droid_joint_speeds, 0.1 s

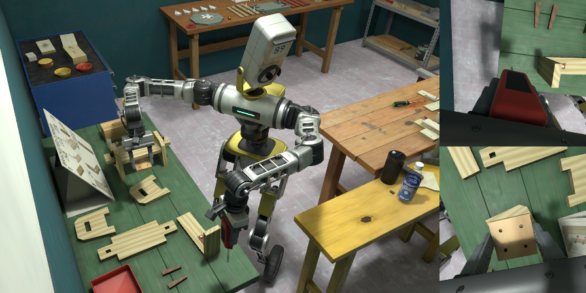R joints 87 75 -76 114 96 -87 -10, 409 -301 1012, 15 18 -97, 76 -65 0, 59. L joints 107 20 -106 52 110 -88 -10, 597 161 1055, 6 -6 -100, -65 -76 0, 42. Torso joints 410. Base. Camera 1275 452 1988, -70 -34 -63, -45 90 1

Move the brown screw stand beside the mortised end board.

[0.18, -0.73, -0.27, -0.56, -0.06, 0.10, -0.04, 0.55, 0.05, -0.03, 0.02, -0.07, 0.02, -0.07, -0.03, 0.71, -0.037, 0.000, 0.000, 0.00]
